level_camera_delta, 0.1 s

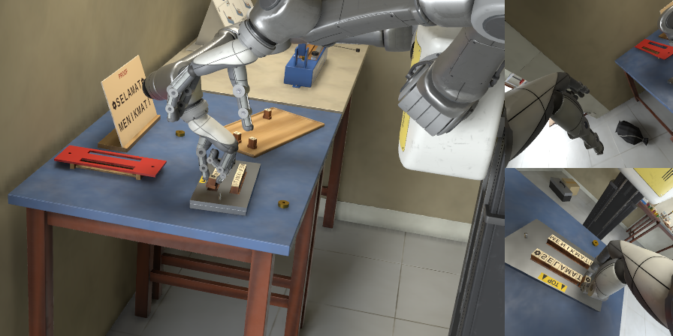R -20 763 1698, -10 99 1, 98 10 -17, 3, tips 16 37 134, 18 64 135, 7 48 68, -11 47 60. L -23 482 1316, 0 100 0, 98 0 -21, 104, tips 9 10 133, 25 -112 135, 6 -113 135, -11 -113 131. Base. Camera 815, 3 40 92, 100 -9 0

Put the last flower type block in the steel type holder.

R503505500500500500497t502516494i502484494m500500500r500499500 L500500500 B500500500
